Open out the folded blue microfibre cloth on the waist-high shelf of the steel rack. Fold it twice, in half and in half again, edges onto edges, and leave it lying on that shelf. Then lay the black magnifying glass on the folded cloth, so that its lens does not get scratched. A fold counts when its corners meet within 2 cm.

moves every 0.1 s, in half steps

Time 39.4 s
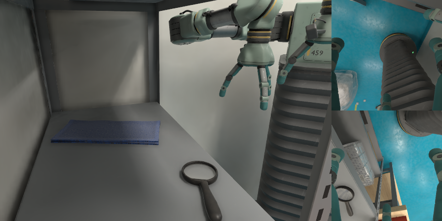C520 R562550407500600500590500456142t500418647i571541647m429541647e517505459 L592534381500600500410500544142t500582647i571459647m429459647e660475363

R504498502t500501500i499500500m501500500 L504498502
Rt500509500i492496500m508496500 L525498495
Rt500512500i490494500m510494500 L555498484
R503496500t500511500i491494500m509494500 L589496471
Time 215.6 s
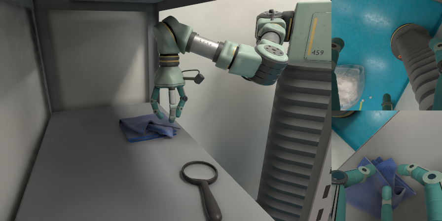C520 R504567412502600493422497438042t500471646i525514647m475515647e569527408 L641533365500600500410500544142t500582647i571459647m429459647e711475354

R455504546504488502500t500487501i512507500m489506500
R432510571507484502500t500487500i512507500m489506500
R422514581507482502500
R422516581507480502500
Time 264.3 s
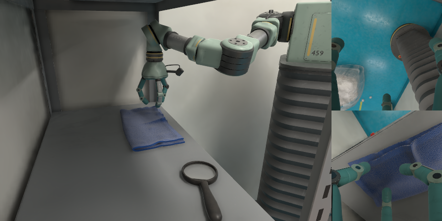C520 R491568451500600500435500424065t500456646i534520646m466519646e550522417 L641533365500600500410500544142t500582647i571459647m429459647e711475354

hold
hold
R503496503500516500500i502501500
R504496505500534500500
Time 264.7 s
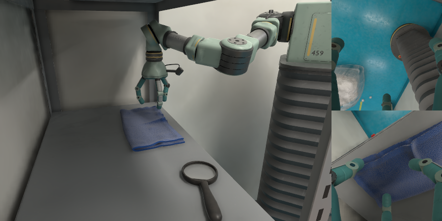C520 R491568451501600500432500426083t500450647i543525646m457525646e550522417 L641533365500600500410500544142t500582647i571459647m429459647e711475354

R504498505500552500500
R505498506500560500500
R504498507498566501500
R504496507498566501500
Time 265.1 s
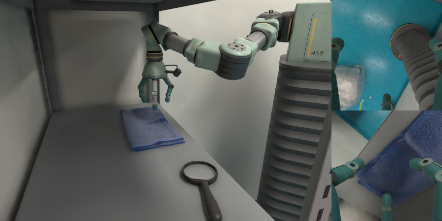C520 R491568452501600500411500454083t500450647i543525646m457525646e550526418 L641533365500600500410500544142t500582647i571459647m429459647e711475354

R502498506501560502500
R504498505500548500500
R503498503500530500500
hold
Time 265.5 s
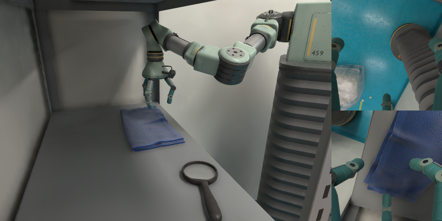C520 R491568453500600500401500485084t500450647i543525646m457525646e549530420 L641533365500600500410500544142t500582647i571459647m429459647e711475354

hold
hold
R509506529499494498500
R515514558496488495500
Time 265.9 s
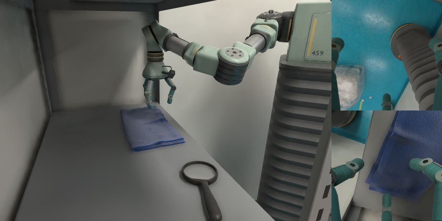C520 R492569455501600500401501484084t500450647i543525646m457525646e549530420 L641533365500600500410500544142t500582647i571459647m429459647e711475354

R522522584495484491500
R522526587494482490500
R517532569496486493500
R511534543499490496500
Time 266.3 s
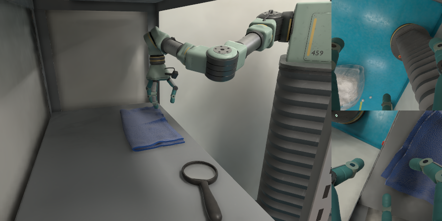C520 R495574469506600497403505475084t500450647i543525646m457525646e543529425 L641533365500600500410500544142t500582647i571459647m429459647e711475354

R507536518500496497500
R505532506
R503520500
R503508500
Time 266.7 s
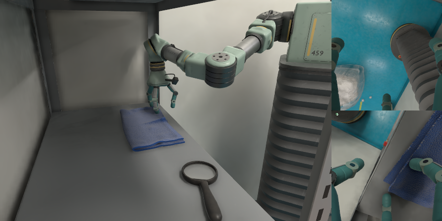C520 R495580470507600497404506474083t500450647i543525646m457525646e543534427 L641533365500600500410500544142t500582647i571459647m429459647e711475354

hold
hold
hold
R502498499t500504500i496498501m504498500
R500498497t500512500i490494500m510494500
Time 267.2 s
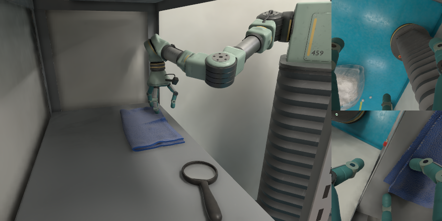C520 R496580470507600496404506474082t500451647i543525646m458524646e543534427 L641533365500600500410500544142t500582647i571459647m429459647e711475354

R500498494t500512500i490494500m510494500
R500498494t500503500i495497500m504498500
R500498494t500510498i486492497m513492497
R500498494t500501500i499499500m501499500
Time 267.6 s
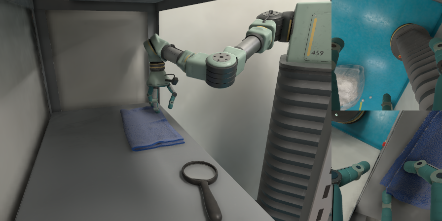C520 R495580468507600496404506474060t500462646i533519646m468519646e544534427 L641533365500600500410500544142t500582647i571459647m429459647e711475354

R500498494t500509498i491495498m509495498
R500498494t500498501i502501502m497502502
R500498494i503502502m497502501
R499498496i505503502
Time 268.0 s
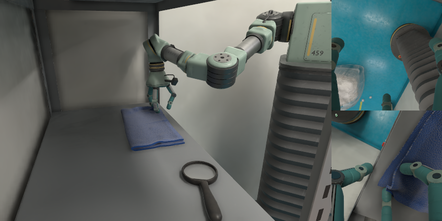C520 R495580467507600497404506474053t500464646i529517646m470517647e544534426 L641533365500600500410500544142t500582647i571459647m429459647e711475354

R500498497
Ri504503501
Ri504503501
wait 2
R500494506i503502501
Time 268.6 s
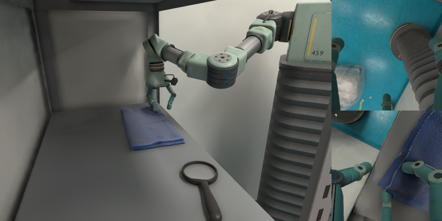C520 R495580467507600497404506474058t500463647i532519647m468518647e544534426 L641533365500600500410500544142t500582647i571459647m429459647e711475354

R499488511
R496480517
R494474518
R493466511i499500500
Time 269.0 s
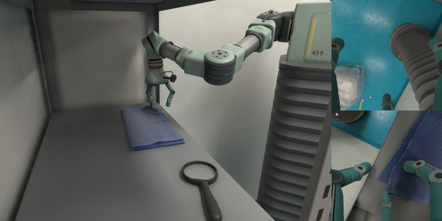C520 R494577469507600497404506474060t500463647i535520647m468518647e542532427 L641533365500600500410500544142t500582647i571459647m429459647e711475354

R496462501i498499499
R499470496
hold
R503494500i499499500
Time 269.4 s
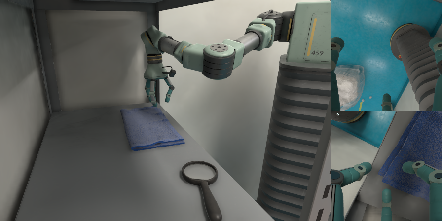C520 R493573469507600497404506474058t500463647i533519647m468518647e541527427 L641533365500600500410500544142t500582647i571459647m429459647e711475354

hold
hold
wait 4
R493498477500488503500t500492500i507504500m493504500
R484498453501476504500t500483500i514508500m486508500
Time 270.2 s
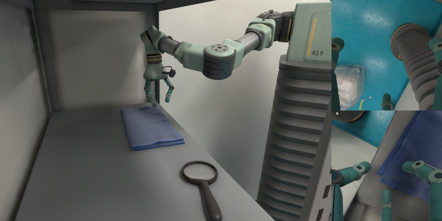C520 R492573467507600497405505470066t500459647i535520647m465520647e541527426 L641533365500600500410500544142t500582647i571459647m429459647e711475354

R477498430500464506500t500481500i517510500m483510500
R475496421501460507500
R472496416501456507500
R472496416501456507500
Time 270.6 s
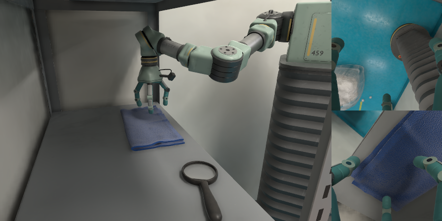C520 R487573452503600499415503447098t500443647i550529647m451528647e545528423 L641533365500600500410500544142t500582647i571459647m429459647e711475354

R472498418500456506500
R475502424500460506500e512504492
R480514443501470504500e509514498
R490526464500482503500
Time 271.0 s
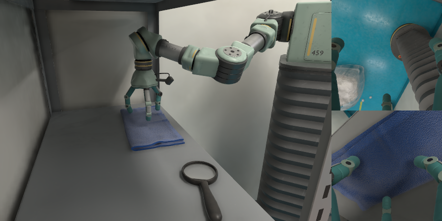C520 R482574440501600501429501430099t500443647i550529647m450529647e548529421 L641533365500600500410500544142t500582647i571459647m429459647e711475354

R497536484500492503500
R500534494
R501522502
hold
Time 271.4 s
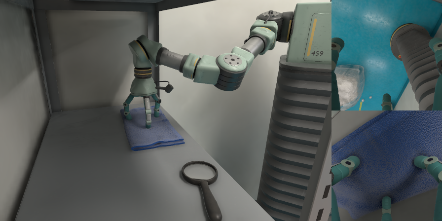C520 R482580438500600500431500428099t500442647i550529647m450529647e549535422 L641533365500600500410500544142t500582647i571459647m429459647e711475355

hold
hold
Rt500499500
R502502499
R503502485500498500500
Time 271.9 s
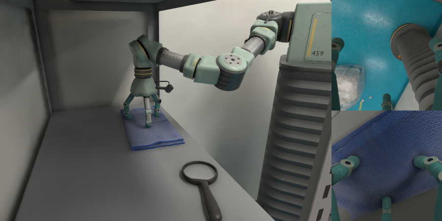C520 R482580438500600500431500428100t500442647i550529647m450529647e549535423 L641533365500600500410500544142t500582647i571459647m429459647e711475355

R505502466
R507502449
R507502441500498500500t500500499m500501500
R509502440500496500500
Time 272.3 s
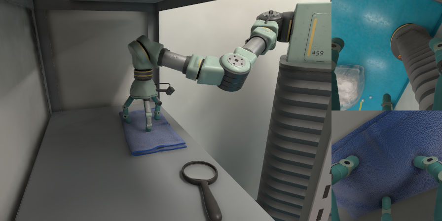C520 R482580430500600500432500427100t500441646i550528647m450528646e550535421 L641533365500600500410500544142t500582647i571459647m429459647e711475354

R509502443m500502500
R507500462i501501500
R504500480
Rt500501501
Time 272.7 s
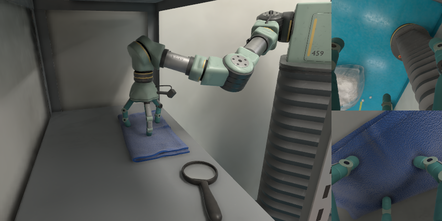C520 R483580423500600500433500426100t500442646i549528646m450529646e552535420 L641533365500600500410500544142t500582647i571459647m429459647e711475355

Ri502502500
hold
R503496503
R502474506499502498500
R506452513499506498500
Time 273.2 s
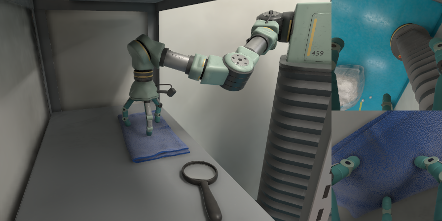C520 R483578423500600500432500426100t500443647i551530646m450530646e552534420 L641533365500600500410500544142t500582647i571459647m429459647e711475355

R513450536500518500500
R521466561500528500500i500499500m500499500
R525482579500536500500t500499500i499499500
R525490581500540500500
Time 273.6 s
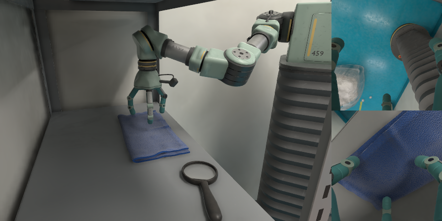C520 R486572434500600499421500439101t500442647i551529646m450529646e552530418 L641533365500600500410500544142t500582647i571459647m429459647e711475355

R525492581500540500500
R525496579502540499500
R523494573502536499500
R520494560502530499500
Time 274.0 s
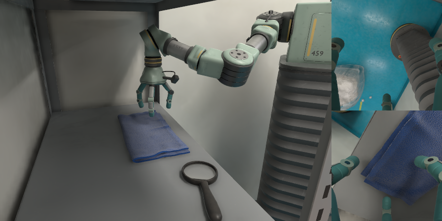C520 R490572447500600500408500460101t500442647i550529646m450529646e552531419 L641533365500600500410500544142t500582647i571459647m429459647e711475355

R513494539500518500500
R507496518500508500500
hold
hold
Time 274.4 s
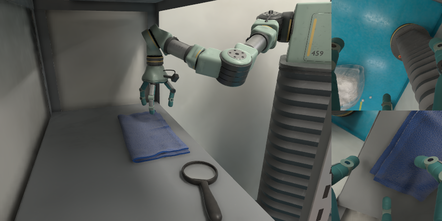C520 R491572450500600500406500465101t500442647i550529646m450529646e551531419 L641533365500600500410500544142t500582647i571459647m429459647e711475355

hold
R499500508494492502500t500504500i496498500m504498500
R496504514490484503500t500512500i489494500m511494500
R496508520485478505500i489494500m511494500
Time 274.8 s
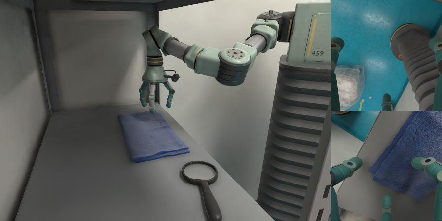C520 R491572452499600496408498460086t500449647i544526646m456526647e550530420 L641533365500600500410500544142t500582647i571459647m429459647e711475355

R494508521485476505500t500508500i490494500m510494500
R494510521485476505500t500506500i490494500m510494500
R494512518485478505500t500510500i496497500m504497500
R498516513490484503500t500505500i496497500m504497500
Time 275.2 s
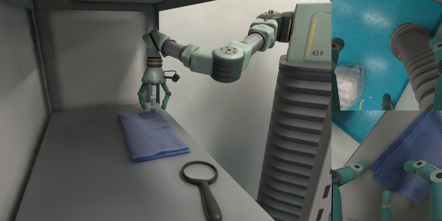C520 R489575454498599487415491448065t500460647i535520647m465520647e547529422 L641533365500600500410500544142t500582647i571459647m429459647e711475355

R499520508494490502500t500505500i497498500m503498500
R503524503t500504499i493496499m507496499
R504524502t500502500i498499500m502499500
R504516502
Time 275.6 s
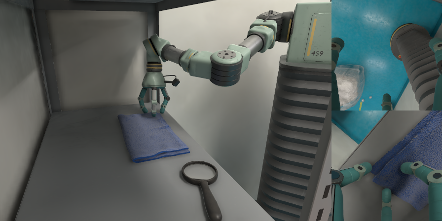C520 R489579455498599485417490445056t500463647i531517646m469517646e546532423 L641533365500600500410500544142t500582647i571459647m429459647e711475355

hold
R501500502
Rm498501500
hold
Rt500504500i497498500m503498500
R498500501t500508500i494497500m506496500
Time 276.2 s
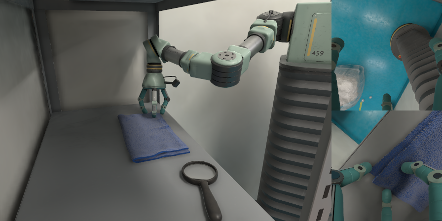C520 R489580455498599485417490445056t500464647i531518646m469518646e546533424 L641533365500600500410500544142t500582647i571459647m429459647e711475355

R497500503t500509498i489494497m510494497
R494500505t500517494i479488491m520488492
R494498505t500522491i473484486m526485487
R495496507i479488489
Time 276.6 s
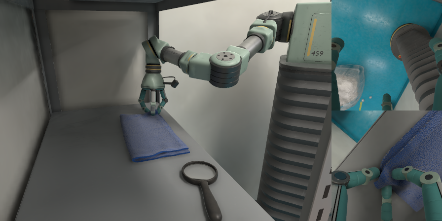C520 R488580455498599485417490445013t500483641i511506639m488507640e546533424 L641533365500600500410500544142t500582647i571459647m429459647e711475355

R497496505t500510497i488493495m512493495
R497496505t500501502i495499501m505499501
R495498504t500496504i502503504m498503504
Rt500494504i505505504m495505504
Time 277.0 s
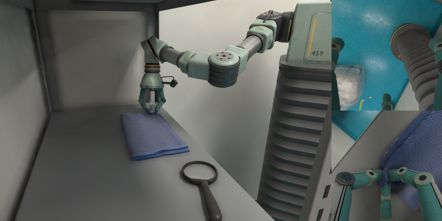C520 R487580456498599485417490445009t500486642i510504642m489505642e545533425 L641533365500600500410500544142t500582647i571459647m429459647e711475355

R500498503t500496503i503504503m497503503
Rt500499502m499501502
hold
hold
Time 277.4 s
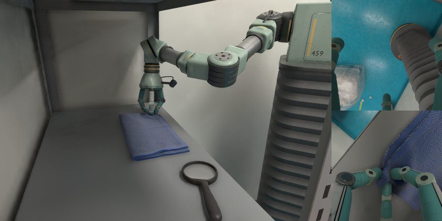C520 R487580456498599485417490445016t500483645i513507644m486508645e544533425 L641533365500600500410500544142t500582647i571459647m429459647e711475355

Rt500499500i501501501m499501500
Rm499501501
Rt500499501
R503496500t500494502i506504502m494503502
R503492500t500484501i515509502m486508501
R501490502t500478501i520512502m481511501
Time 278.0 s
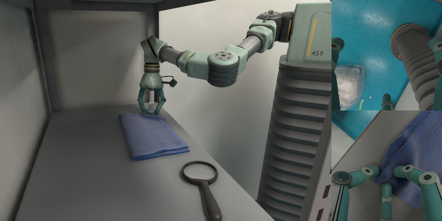C520 R487580456498599485417490445037t500472647i522513646m477513647e544533425 L641533365500600500410500544142t500582647i571459647m429459647e711475355

R501490502t500483500i518510501m483510500
R501488502i511506500m490506500
R503484500i504502500
R504470499502504499500
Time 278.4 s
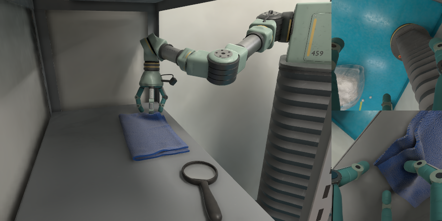C520 R487578456498599485417490445066t500459647i536520647m464520647e544531425 L641533365500600500410500544142t500582647i571459647m429459647e711475355

R507458496504508499500
R512458490511516498500
R515470484517524496500
R516482481520526496500
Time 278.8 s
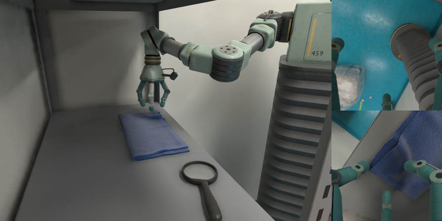C520 R488572454498600493411495454066t500459647i536520647m464521647e546528422 L641533365500600500410500544142t500582647i571459647m429459647e711475355

R514488483519524494500
R511492491513516497500
hold
R503496503500502500500
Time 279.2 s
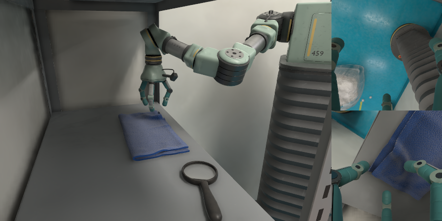C520 R490571452500600501407500462066t500459647i536520647m464521647e549530420 L641533365500600500410500544142t500582647i571459647m429459647e711475355

hold
hold
R505498475500484500500t500505500i496498500m504498500
R510498444502466499500i495497500m505497500
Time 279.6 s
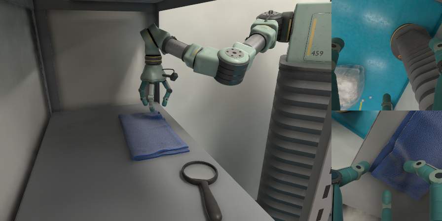C520 R490571450500600500409500458062t500461647i534519647m466520647e549530420 L641533365500600500410500544142t500582647i571459647m429459647e711475355

R514498415504448499500t500506500i495497500
R516498402504440499500t500504500i496498500m505497500
R518498395504436499500t500506498i493496498m507496498
R517498393503436497500t500502500i498499500m502499500
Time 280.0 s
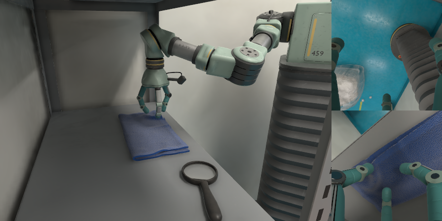C520 R493571433501600503431503428047t500468646i527516646m473516646e557529414 L641533364500600500410500544142t500582647i571459647m429459647e711475355

R517498393503436497500
R515498395503436497500e534486479
R517498393502434499500t500499500e530482480
R517498393503434500500
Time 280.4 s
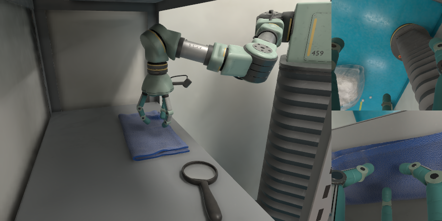C520 R495571413500600506465505406049t500467647i528516647m472516647e563526410 L641533365500600500410500544142t500582647i571459647m429459647e711475355

R517498393503436500500
R517498393504436499500
R515498395503436497500
R516498399503436497500
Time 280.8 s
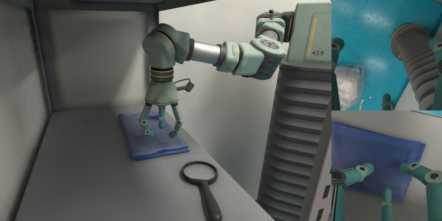C520 R498572394499600508505508400050t500467647i528516647m472516647e566523408 L641533365500600500410500544142t500582647i571459647m429459647e711475355

R514498409502444499500
R513498426502454499500
R509498455500472500500
R506496482
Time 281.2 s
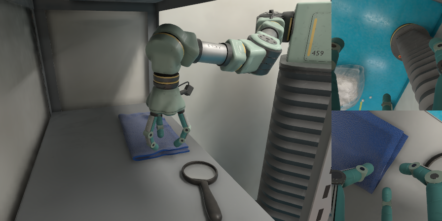C520 R500572381497600509530510405050t500467647i528516647m472516647e564520408 L641533365500600500410500544142t500582647i571459647m429459647e711475355

hold
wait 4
R501498504
hold
hold
